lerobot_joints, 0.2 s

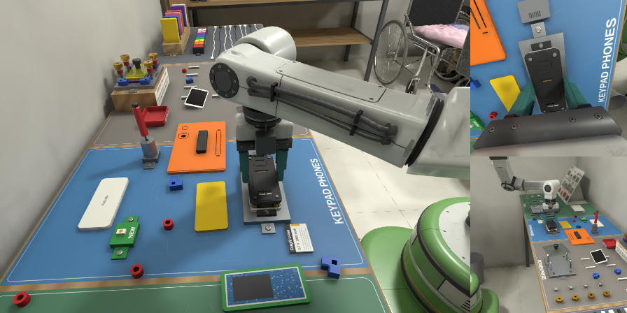R joints -88 52 109 120 -48 -96 -127, 617 57 845, 0 0 -100, -100 -2 0, 57. Torso joints 503. Base. Camera 660 476 1208, 1 -79 -61, -100 1 -4
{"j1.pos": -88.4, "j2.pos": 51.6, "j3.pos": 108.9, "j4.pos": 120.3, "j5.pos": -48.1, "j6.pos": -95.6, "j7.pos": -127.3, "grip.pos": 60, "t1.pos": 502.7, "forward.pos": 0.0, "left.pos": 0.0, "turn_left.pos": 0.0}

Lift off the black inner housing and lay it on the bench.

{"j1.pos": -88.1, "j2.pos": 51.9, "j3.pos": 107.6, "j4.pos": 121.6, "j5.pos": -49.1, "j6.pos": -97.1, "j7.pos": -128.0, "grip.pos": 50, "t1.pos": 502.7, "forward.pos": 0.0, "left.pos": 0.0, "turn_left.pos": 0.0}
